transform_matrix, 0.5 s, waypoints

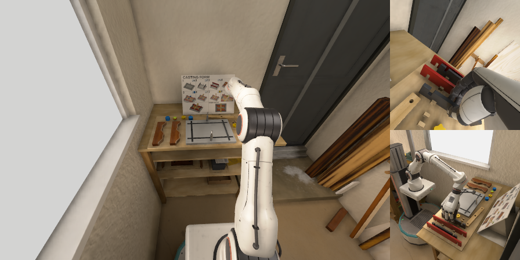R 732 -225 57, 0 0 -100, 1 -100 0, 8, tips 21 52 177, 34 80 178, 9 81 178, -14 57 94, -30 55 85. Camera 27 152 601, 76 -3 -65, -4 -100 0
matrix: 1.000 0.011 -0.001 0.732 0.011 -1.000 -0.001 -0.225 -0.001 0.001 -1.000 0.057; gripper: 0.008; thumb: 0.021 0.052 0.177; index: 0.034 0.080 0.178; middle: 0.009 0.081 0.178; ring: -0.014 0.057 0.094; little: -0.030 0.055 0.085

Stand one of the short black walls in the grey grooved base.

gripper: 0.000; thumb: 0.024 0.083 0.164; index: 0.031 0.065 0.172; middle: 0.008 0.067 0.171; ring: -0.014 0.057 0.090; little: -0.029 0.056 0.080
